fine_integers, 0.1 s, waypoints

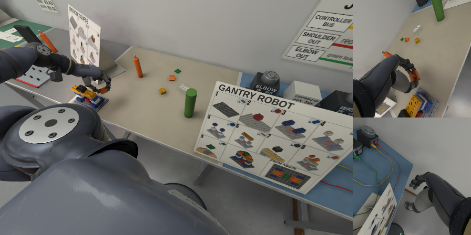R 484 -260 327, -2 -1 -100, 20 -98 0, 46, tips 15 16 124, 23 77 125, 6 77 126, -10 40 66, -22 39 60. L 262 586 116, 1 -1 -100, -94 35 -1, 25, tips 15 -28 124, 24 -68 125, 6 -68 125, -10 -42 56, -22 -42 51. Base. Head 37 56. Camera 106 42 557, 44 33 -83, 60 -80 0
48391,-25951,32708,31188,3170,-268,4637,1463,1585,12421,2345,7694,12526,640,7750,12554,-1022,3997,6600,-2173,3862,5967,26172,58565,11555,-17896,25730,-181,2524,1509,-2757,12392,2395,-6801,12526,563,-6762,12516,-1000,-4218,5620,-2192,-4178,5115,0,0,0,6433,9846

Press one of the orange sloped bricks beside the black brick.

48470,-25892,32603,31191,3064,-291,4643,1469,1545,12421,2348,7699,12523,637,7755,12550,-1032,4070,6530,-2148,3858,5969,25009,61959,12412,-19504,24574,-105,1056,1857,-6266,10885,2171,-4943,11950,510,-4873,11716,-953,-4096,5711,-2157,-4179,5102,-2,0,2,6409,9840
